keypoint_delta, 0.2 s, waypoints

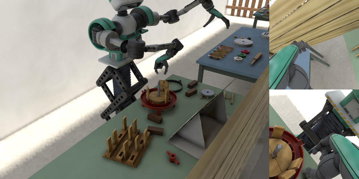R 154 722 1409, 4 100 -1, -95 4 32, 22, tips 15 21 124, 15 72 125, 6 43 71, -10 41 61, -22 40 55. L 558 502 1642, -1 100 0, -95 -1 31, 96, tips 15 32 111, 21 -125 111, 4 -125 113, -12 -126 108, -30 -122 88. Base. Camera 1695, -2 52 86, 100 3 0

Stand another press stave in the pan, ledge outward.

R500495500504501498496501501t500501500i500500500m500501503r500500502l500500502 L500501500t500500500i500500500m500500499r500499500l500500500 B500500500
